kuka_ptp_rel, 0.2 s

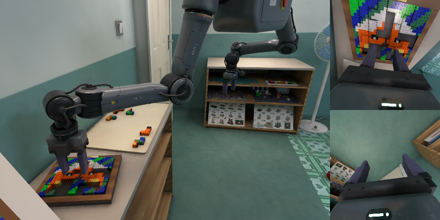R joints -18 43 0 107 -82 -50 96, 266 -379 29, 0 0 -100, 0 100 0, 94. L joints 3 12 73 85 8 -98 56, 155 698 71, 0 0 -100, -68 -73 0, 47. Torso joints 502. Base. Camera -403 839 481, 67 -62 -40, -69 -72 -2

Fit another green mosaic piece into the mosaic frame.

R: PTP_REL {A1 -0.11, A2 -0.02, A3 0.00, A4 0.06, A5 0.05, A6 -0.02, A7 -0.01}
L: PTP_REL {A1 -0.68, A2 -3.69, A3 -6.22, A4 5.26, A5 1.39, A6 -1.17, A7 3.18}
L: GRIP(52.3)
